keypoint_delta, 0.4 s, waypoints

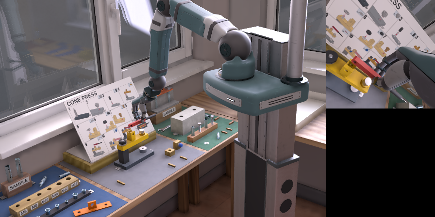R -149 879 1951, 0 100 2, -71 -1 71, 7, tips 15 34 124, 24 57 125, 6 57 125. Base. Camera 1070, -2 39 92, 100 5 0

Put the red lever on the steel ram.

R498511501493500506503500495t501512496i499494498m500494497 B500500500
